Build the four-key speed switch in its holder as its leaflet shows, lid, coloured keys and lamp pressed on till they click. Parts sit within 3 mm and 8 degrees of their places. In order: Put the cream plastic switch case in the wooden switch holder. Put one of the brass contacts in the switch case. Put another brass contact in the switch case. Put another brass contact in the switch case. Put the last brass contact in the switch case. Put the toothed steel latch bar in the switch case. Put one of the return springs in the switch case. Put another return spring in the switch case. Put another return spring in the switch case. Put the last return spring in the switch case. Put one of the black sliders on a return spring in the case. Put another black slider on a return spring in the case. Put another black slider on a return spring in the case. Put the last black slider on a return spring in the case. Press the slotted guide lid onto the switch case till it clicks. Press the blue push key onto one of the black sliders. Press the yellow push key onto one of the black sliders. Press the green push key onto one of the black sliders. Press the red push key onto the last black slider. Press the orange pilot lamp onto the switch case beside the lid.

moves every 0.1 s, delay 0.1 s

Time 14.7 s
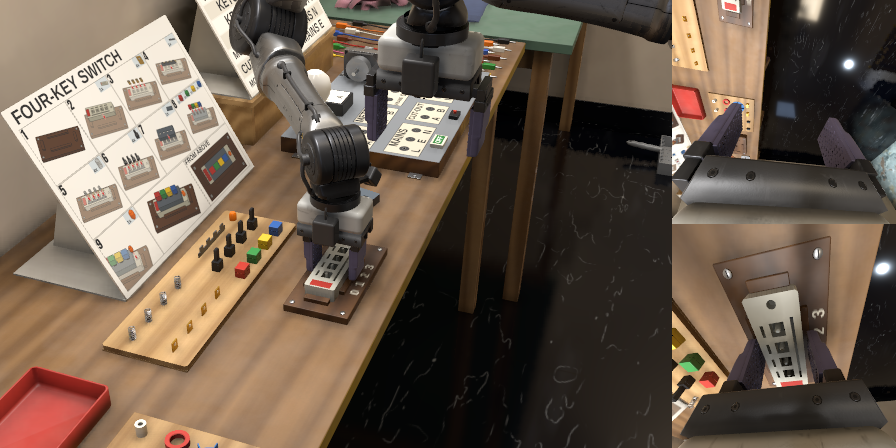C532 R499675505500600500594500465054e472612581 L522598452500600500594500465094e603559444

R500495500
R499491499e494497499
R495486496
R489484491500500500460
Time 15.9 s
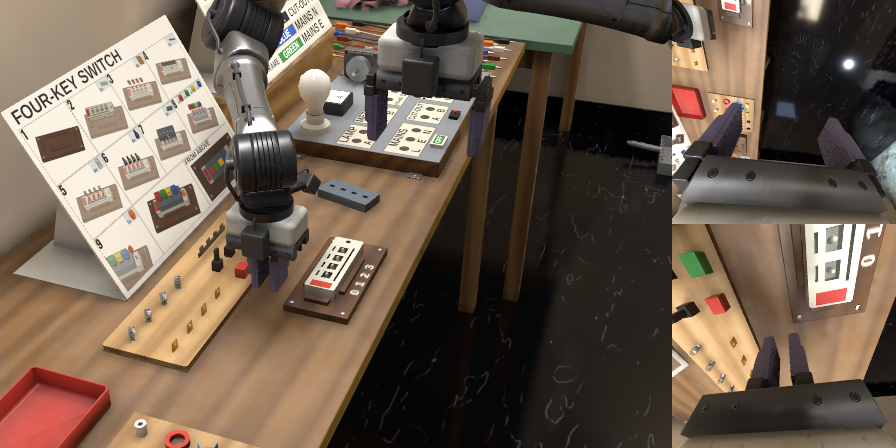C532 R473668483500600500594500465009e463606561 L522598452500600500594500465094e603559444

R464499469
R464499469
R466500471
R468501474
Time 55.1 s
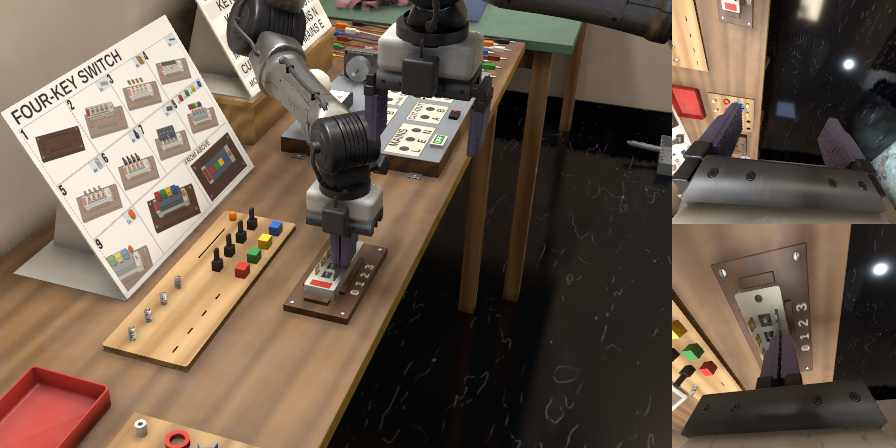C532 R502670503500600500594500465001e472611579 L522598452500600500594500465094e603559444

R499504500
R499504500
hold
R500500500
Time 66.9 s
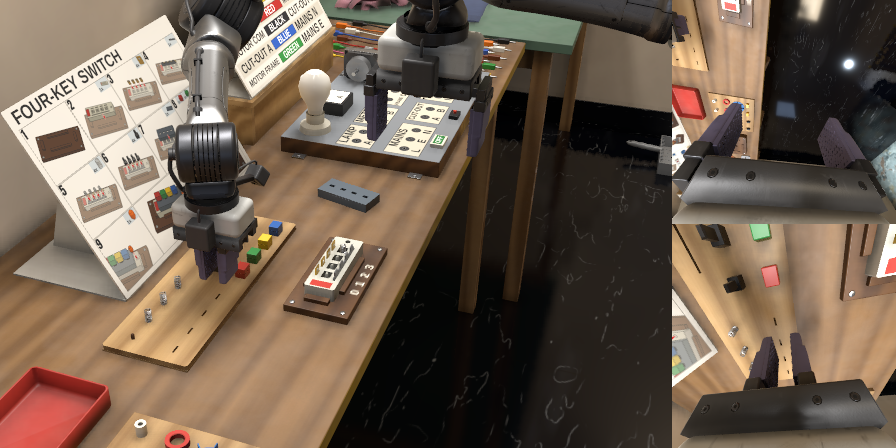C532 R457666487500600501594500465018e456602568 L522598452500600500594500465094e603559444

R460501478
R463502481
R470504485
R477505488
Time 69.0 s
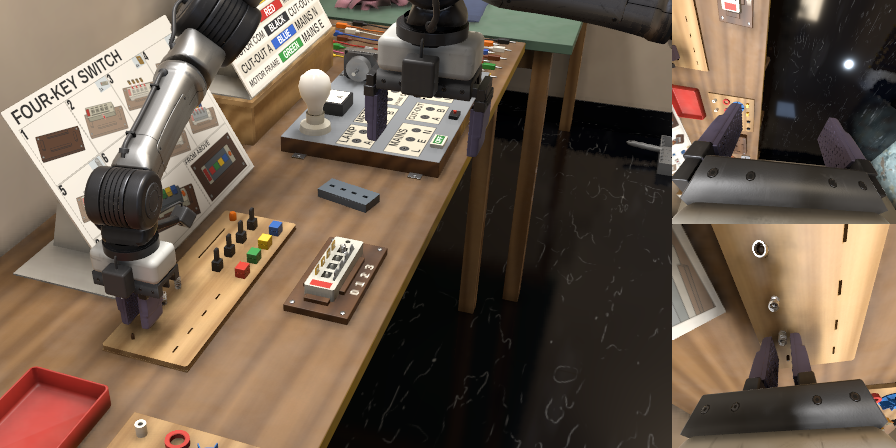C532 R435674476500600500594500465018e457598549 L522598452500600500594500465094e603559444

hold
hold
hold
hold
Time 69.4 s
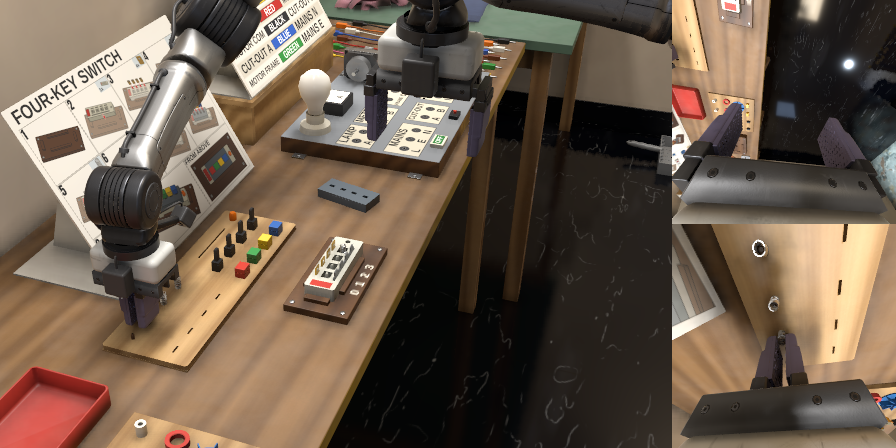C532 R435674476500600500594500465008e456598549 L522598452500600500594500465094e603559444

hold
R500497500
R500493500
R500487500
R501482501
R506480503
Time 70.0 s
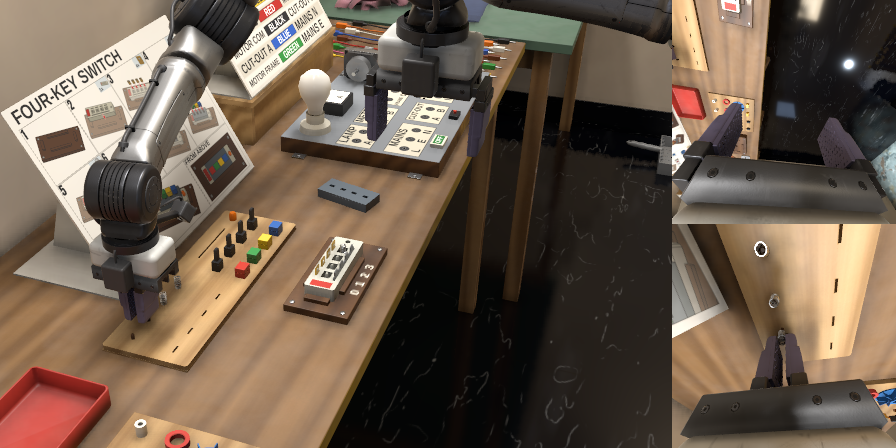C532 R435670476500600500594500465008e455597551 L522598452500600500594500465094e603559444

R512482506
R522487510500500500500
R531492514
R539496518e501505523
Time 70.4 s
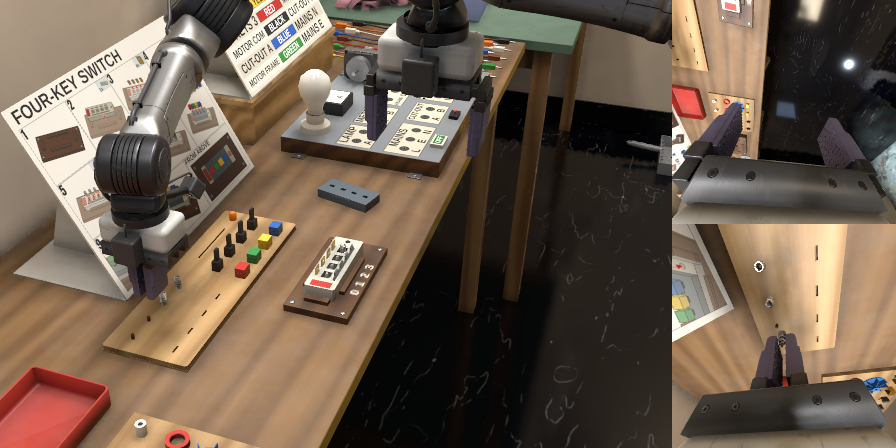C532 R440664478500600500594500465008e453598557 L522598452500600500594500465094e603559444

R543499520
R544500520
R544501520
R544501520
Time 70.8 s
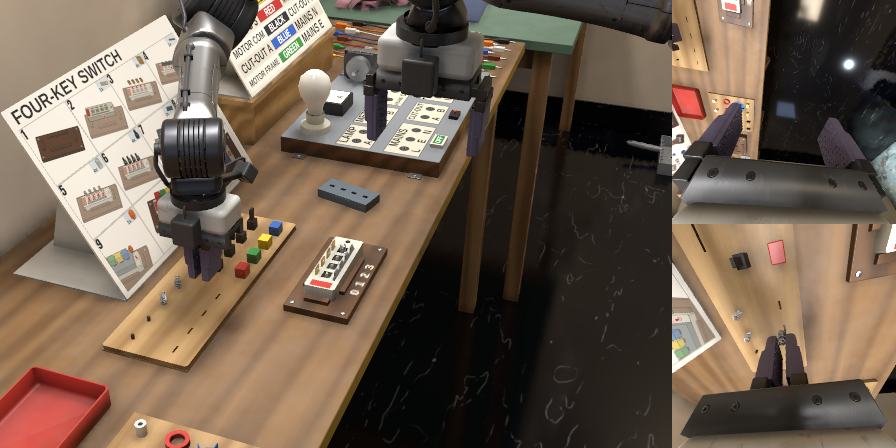C532 R458662486500600500594500465008e455600566 L522598452500600500594500465094e603559444

R544501520
R544500520
R544500519
R542501519
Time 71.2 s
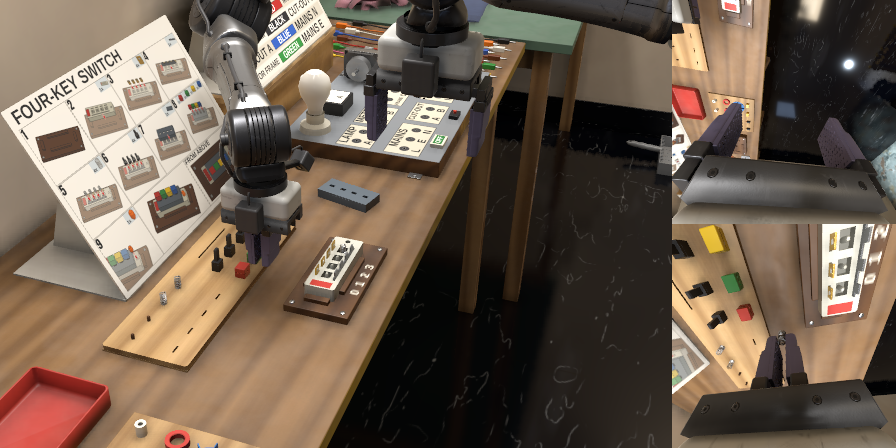C532 R479663496500600500594500465008e461605575 L522598452500600500594500465094e603559444

R539502518
R532505515
R525507511
R517507507
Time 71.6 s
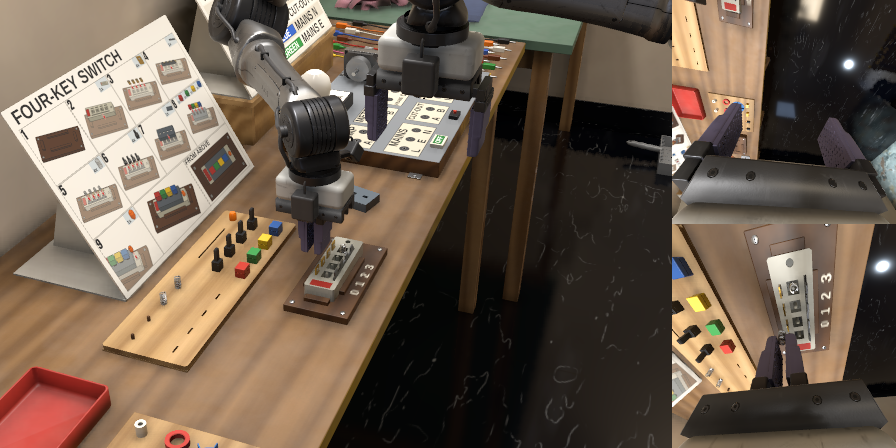C532 R493664502500600500594500465008e466608579 L522598452500600500594500465094e603559444

R510507505
R504506503
R502505501
hold
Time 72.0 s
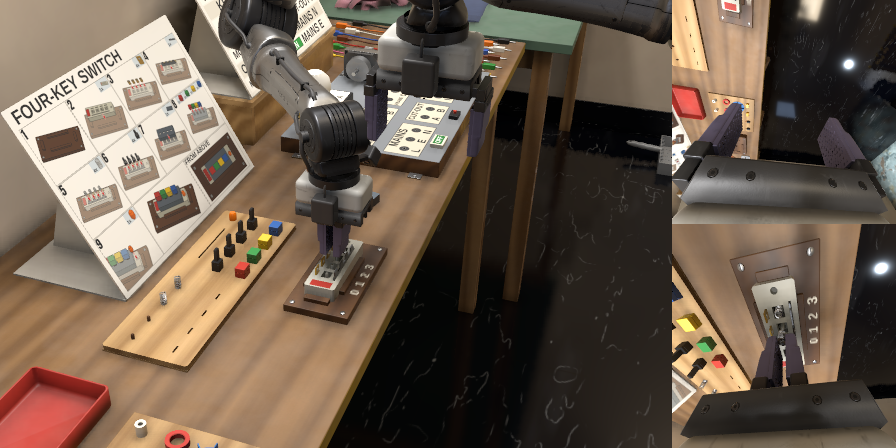C532 R498667505500600500594500465008e469610580 L522598452500600500594500465094e603559444

hold
hold
hold
R500501500
R499502500
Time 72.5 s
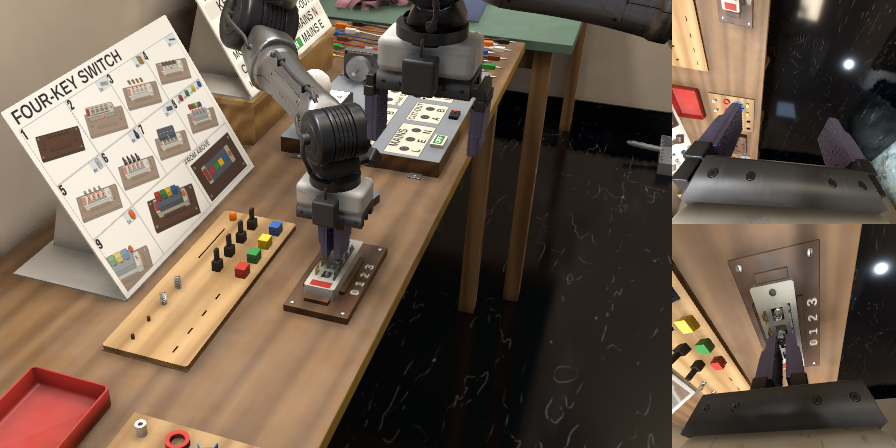C532 R499667505500600500594500465008e469610580 L522598452500600500594500465094e603559444

R499503500
R500503500
R500504500
R500504500
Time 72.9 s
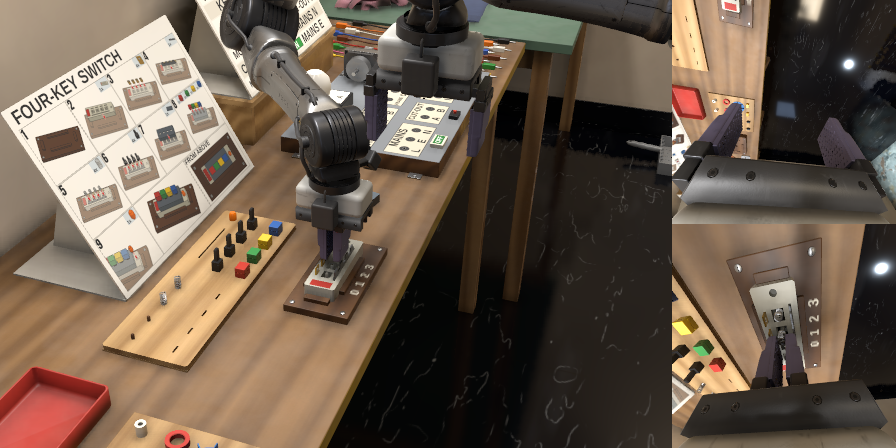C532 R498668505500600500594500465008e469610580 L522598452500600500594500465094e603559444

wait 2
R500500500
hold
R500500500500500500510
R500500500500500500507
hold
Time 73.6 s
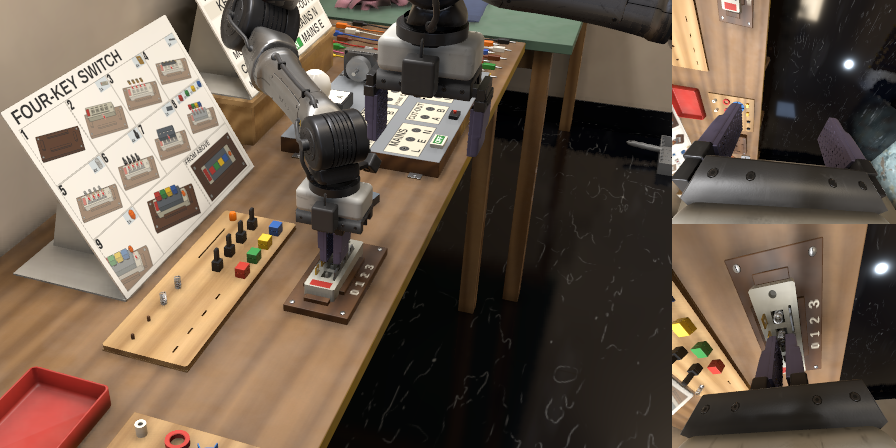C532 R498669505500600500594500465008e469610580 L522598452500600500594500465094e603559444

hold
hold
R500497500
R498493499
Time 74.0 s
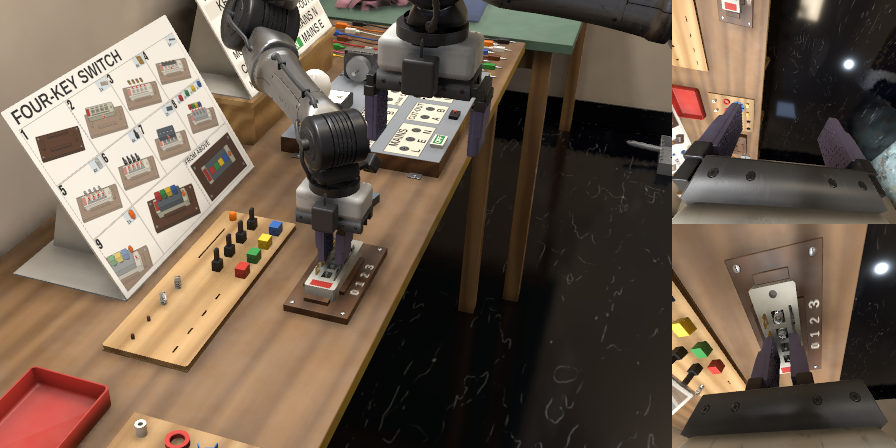C532 R498669505500600500594500465015e469610580 L522598452500600500594500465094e603559444

R491489497
R482489494500500500503
R471493490
R463498488
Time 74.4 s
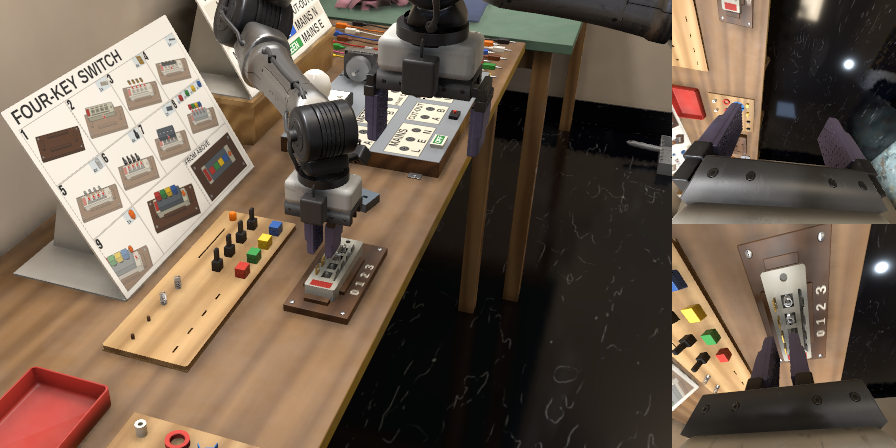C532 R493665503500600500594500465015e467608580 L522598452500600500594500465094e603559444

R459500486
R458500486
R458500486
R459501487
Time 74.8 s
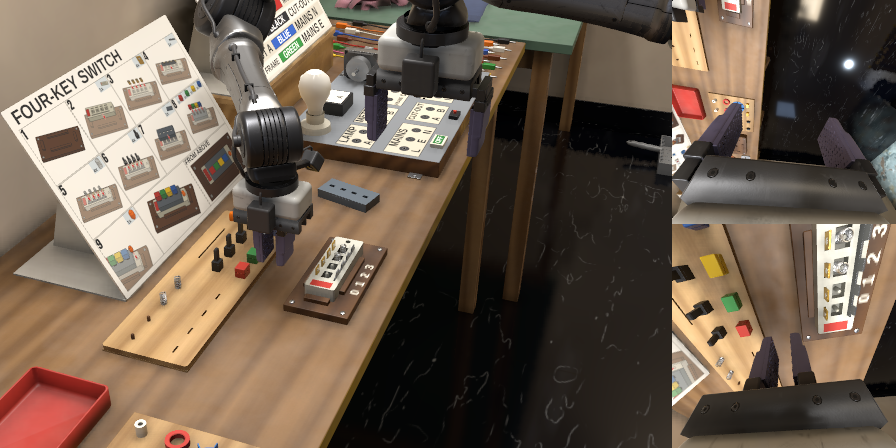C532 R476665497500600500594500465018e460604576 L522598452500600500594500465094e603559444

R459501487
R460501486
R460501487
R460501487
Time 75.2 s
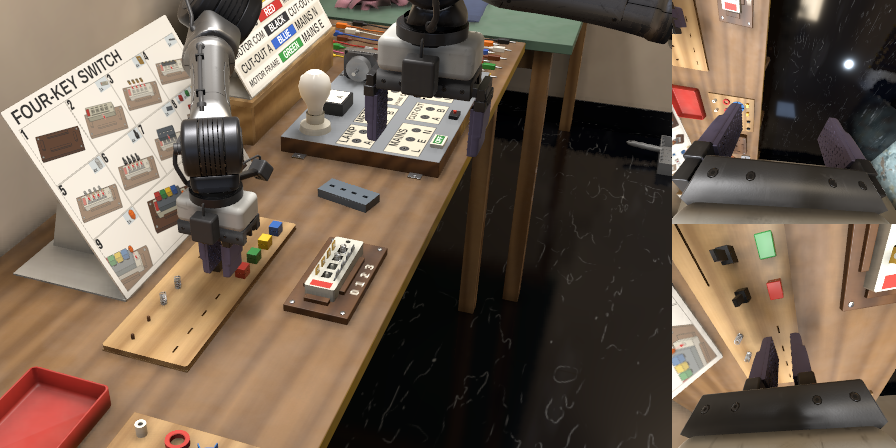C532 R456666491500600500594500465018e454600570 L522598452500600500594500465094e603559444

R462501488
R467502489
R474504491
R481505493
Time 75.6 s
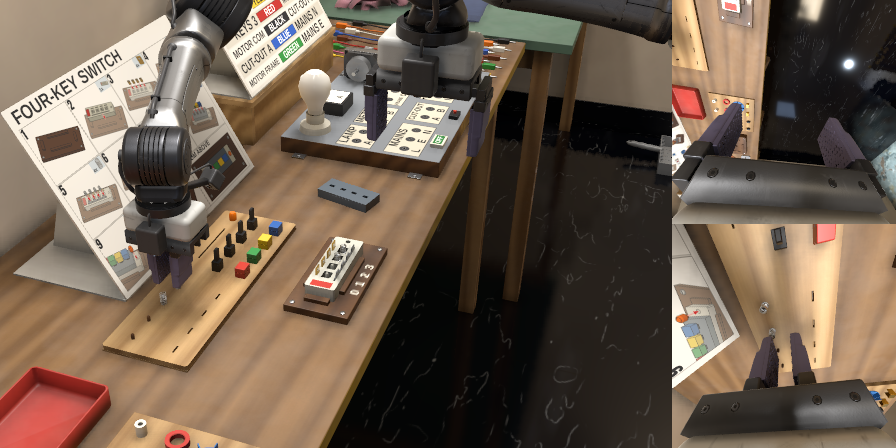C532 R443666486500600500594500465018e452598565 L522598452500600500594500465094e603559444

R489504496
R495503499
R499502500
hold
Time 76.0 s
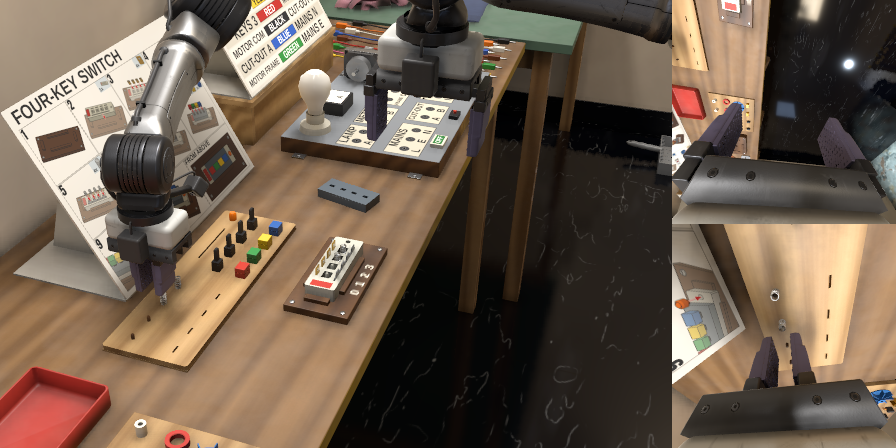C532 R438668485500600500594500465018e452598562 L522598452500600500594500465094e603559444

hold
hold
R500502500
R500505500
R500508500
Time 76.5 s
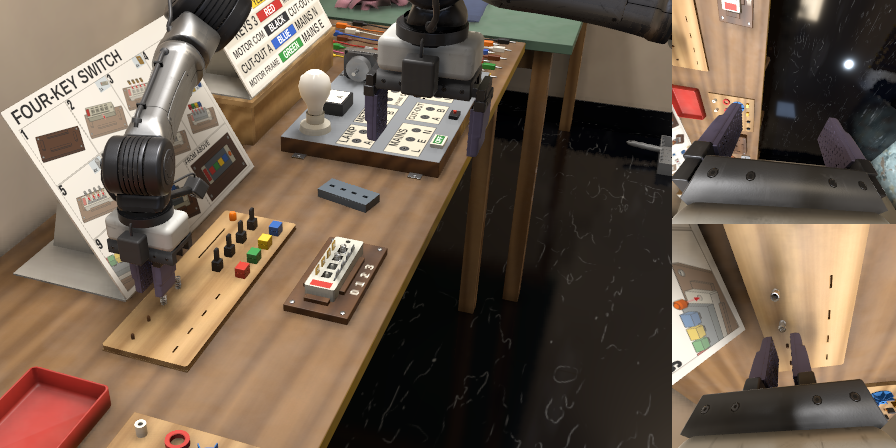C532 R438669485500600500594500465018e452598562 L522598452500600500594500465094e603559444

R501510500
R501510500
R500509500
R499506500
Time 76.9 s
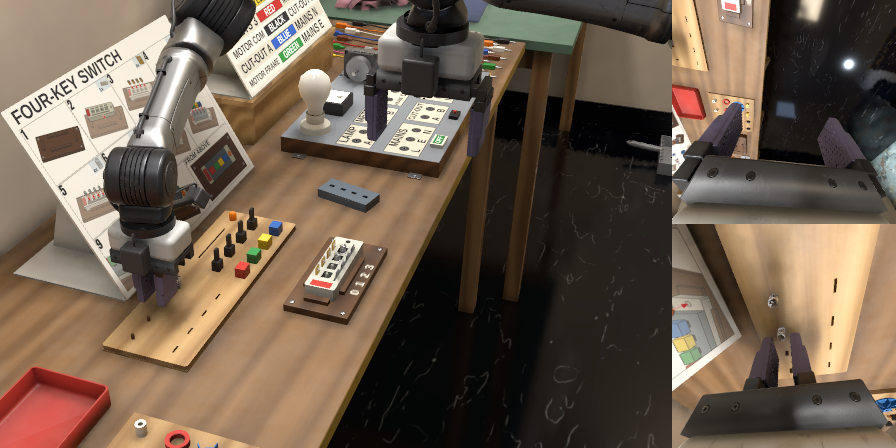C532 R439673485500600500594500465018e454599561 L522598452500600500594500465094e603559444

R499504500
hold
hold
R500500500500500500482
hold
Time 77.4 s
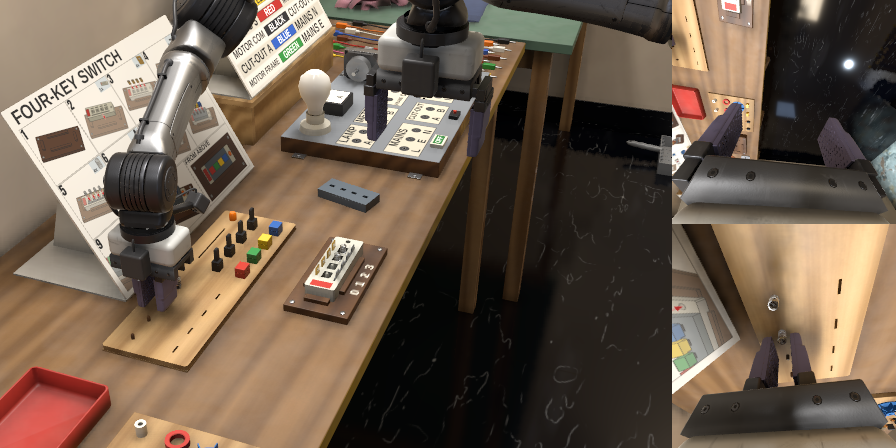C532 R438674485500600500594500465018e454599560 L522598452500600500594500465094e603559444

hold
hold
hold
hold
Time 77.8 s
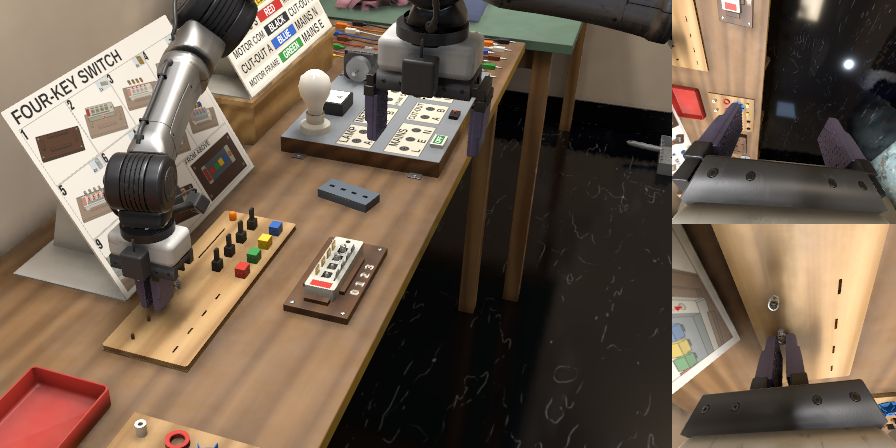C532 R438674485500600500594500465009e454599560 L522598452500600500594500465094e603559444

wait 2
R500497500
R501492500
R500486500
R501481500
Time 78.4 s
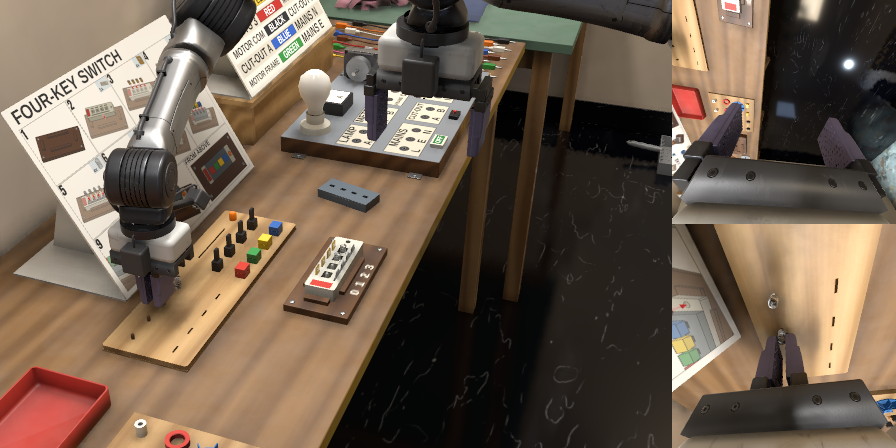C532 R439671485500600500594500465008e453598561 L522598452500600500594500465094e603559444

R506480502
R514482504
R525487506
R534492508
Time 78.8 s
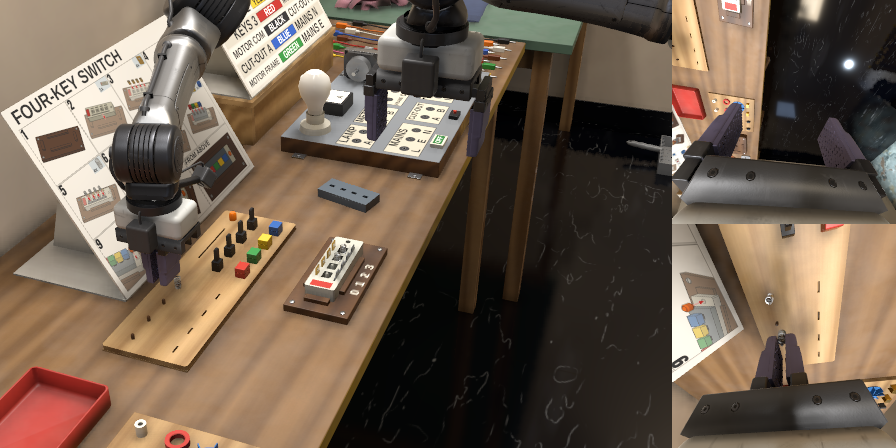C532 R443664486500600500594500465008e451597564 L522598452500600500594500465094e603559444

R541497510e505505513
R545500511e507506512
R547501512
R547500512
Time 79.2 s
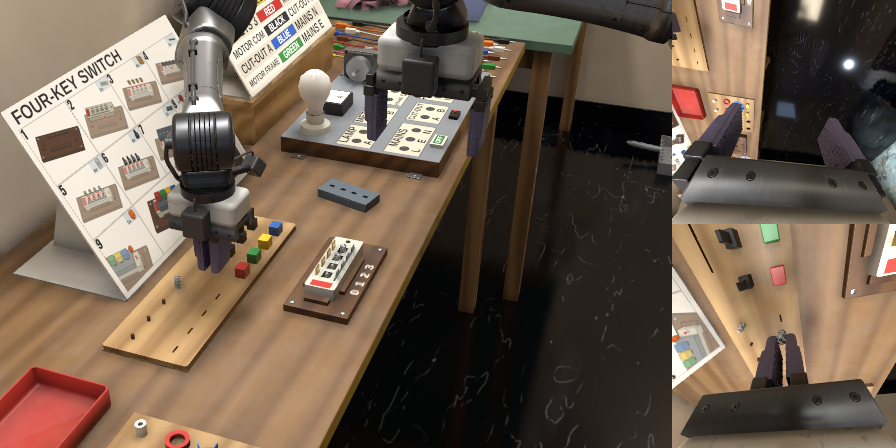C532 R460663490500600500594500465008e454599570 L522598452500600500594500465094e603559444

R547500512
R546500512
R545501510
R542502510
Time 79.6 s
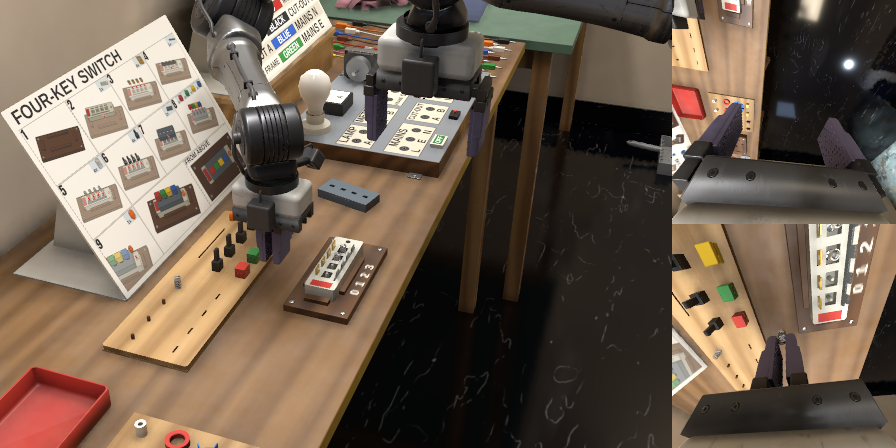C532 R483663496500600500594500465008e461605574 L522598452500600500594500465094e603559444

R535505509
R527506507
R518507504
R511508502
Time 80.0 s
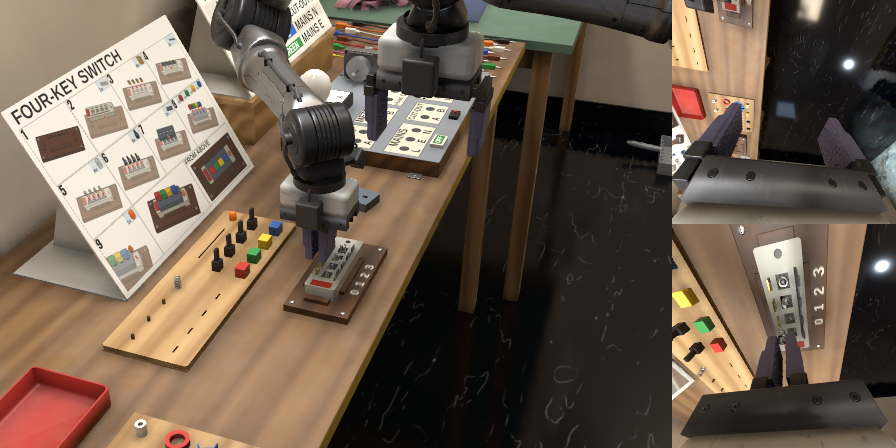C532 R494665499500600500594500465008e466608575 L522598452500600500594500465094e603559444

R506507501
R502504501
hold
R499501500
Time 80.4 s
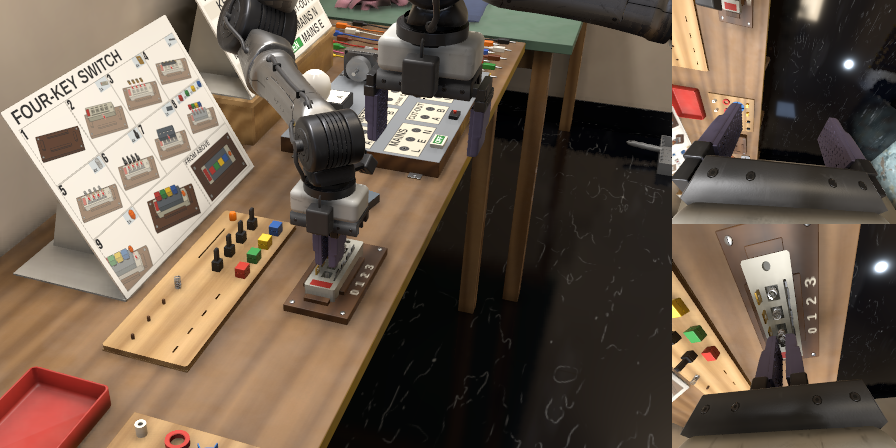C532 R497667499500600500594500465008e468610575 L522598452500600500594500465094e603559444

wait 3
R500500500
R500501500
R500502500
R500503500
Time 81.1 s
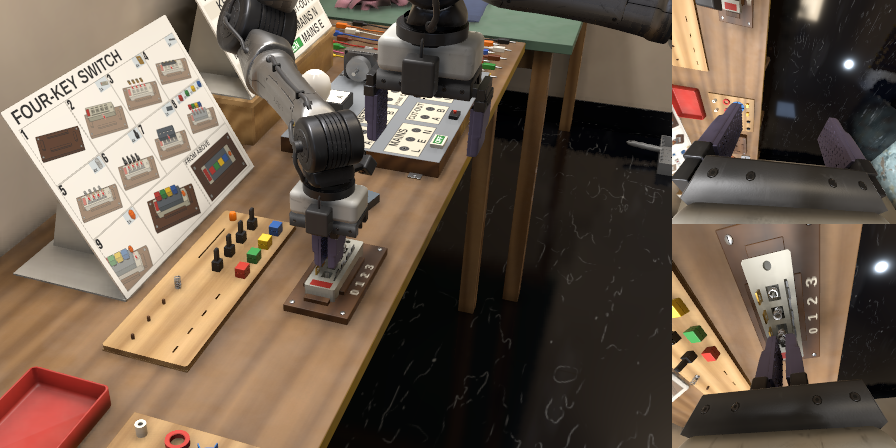C532 R496667499500600500594500465008e468610575 L522598452500600500594500465094e603559444

R500504500
R500504500
R500503500
hold
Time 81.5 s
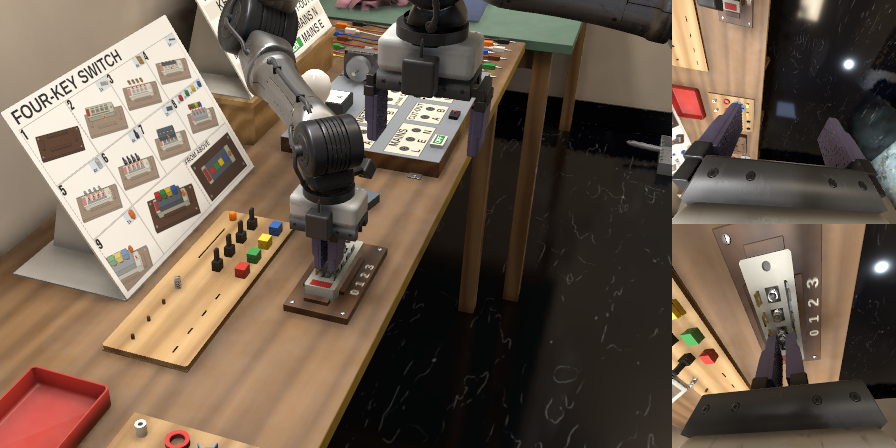C532 R496669499500600500594500465008e469610575 L522598452500600500594500465094e603559444

hold
hold
R500500500500500500510
R500500500500500500507
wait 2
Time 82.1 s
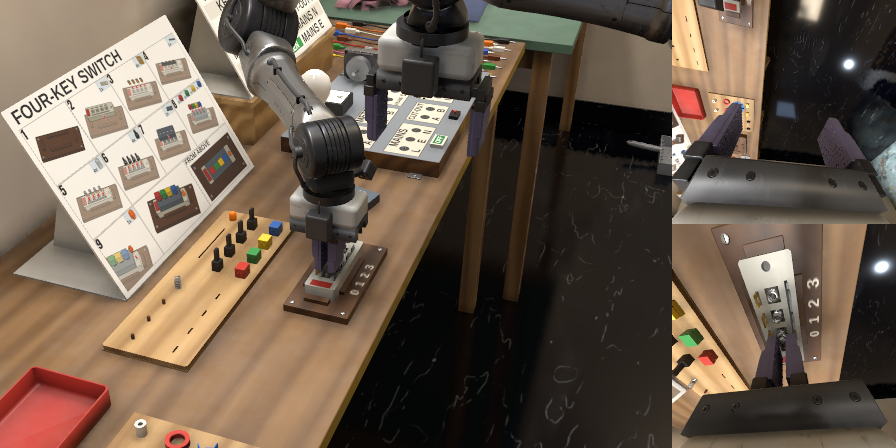C532 R496669499500600500594500465014e469610575 L522598452500600500594500465094e603559444

hold
hold
R500498500
R500495500
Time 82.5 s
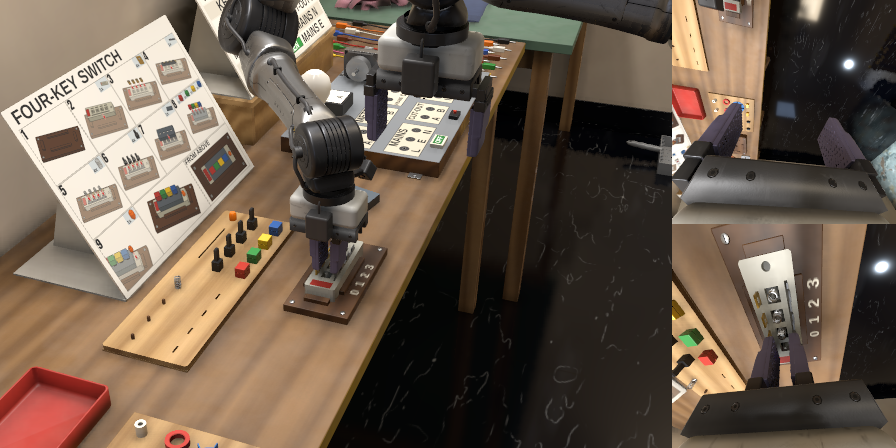C532 R496669499500600500594500465015e469610575 L522598452500600500594500465094e603559444

R494491500
R485489499
R474491497500500500503
R464496496
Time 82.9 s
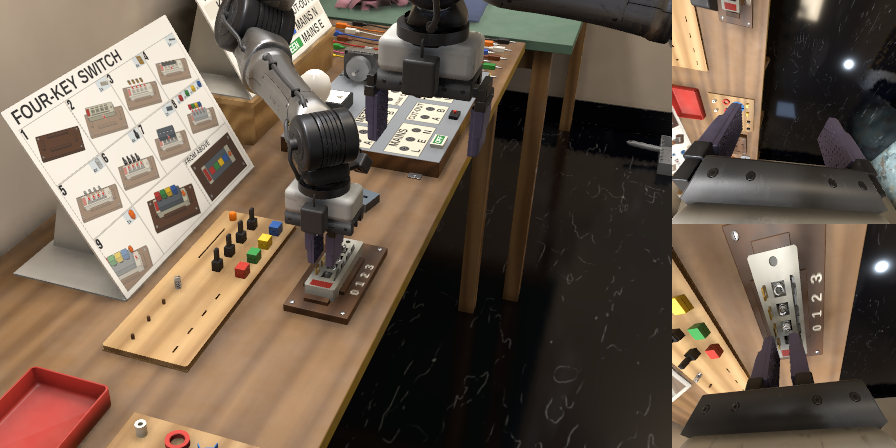C532 R494666499500600500594500465015e467609576 L522598452500600500594500465094e603559444

R458499496
R456500496
R456501496
R457501496
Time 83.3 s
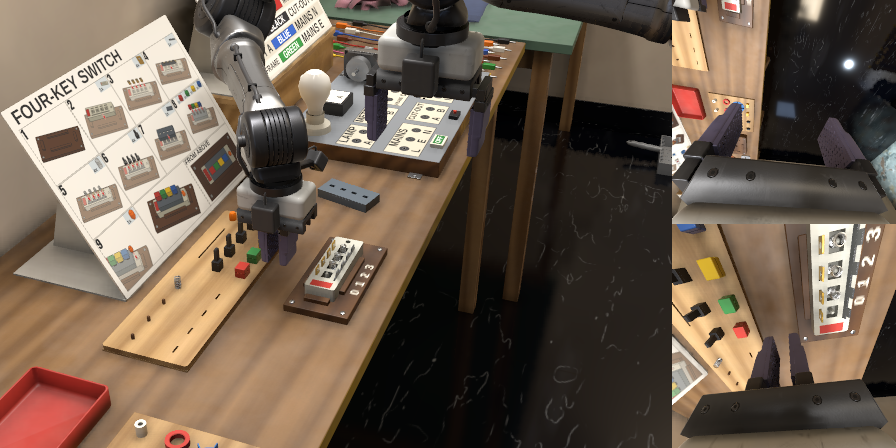C532 R474665497500600500594500465015e458603576 L522598452500600500594500465094e603559444

R458501496
R457501496
R459502496
R462502497
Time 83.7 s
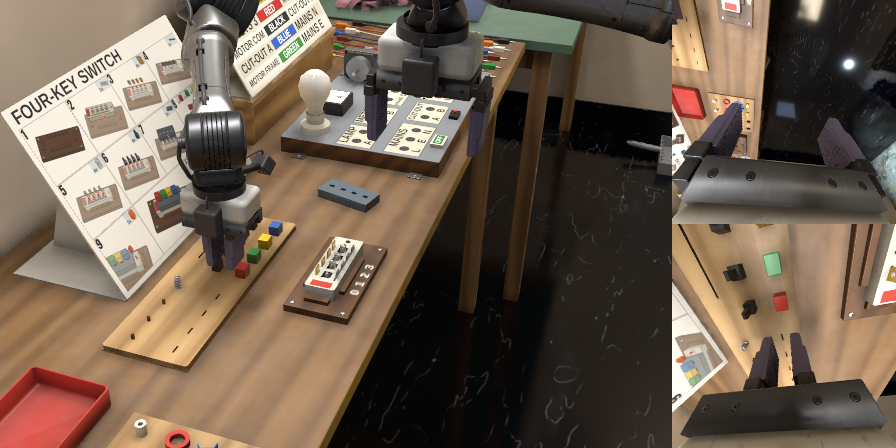C532 R459665496500600500594500465018e453599575 L522598452500600500594500465094e603559444

R469503497
R475504498
R483505499
R491504499
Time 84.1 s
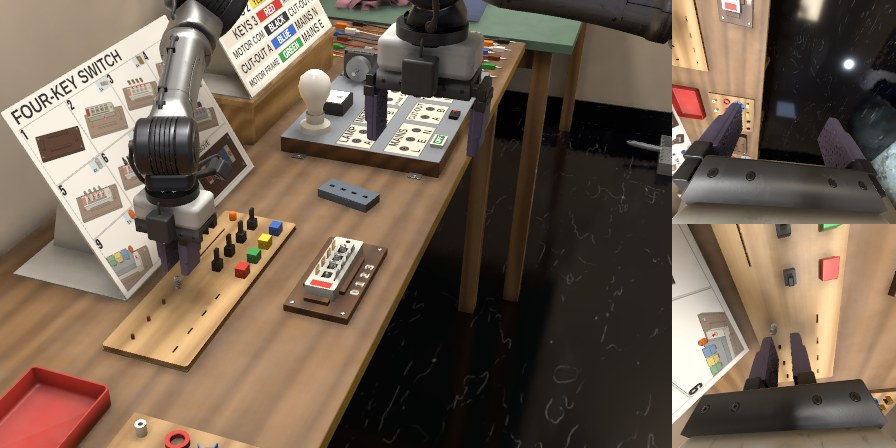C532 R444667495500600500594500465018e450596572 L522598452500600500594500465094e603559444

R497503500
hold
hold
hold
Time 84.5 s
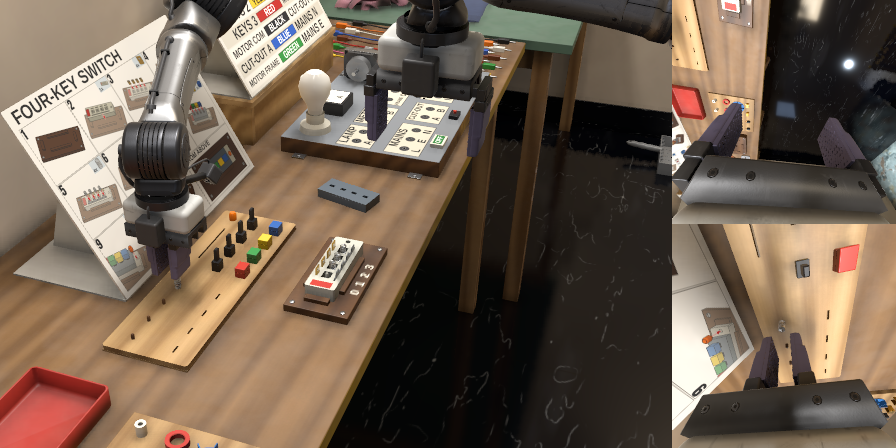C532 R442668495500600500594500465018e450596572 L522598452500600500594500465094e603559444

R500502500
R500505500
R500508500
R500510500
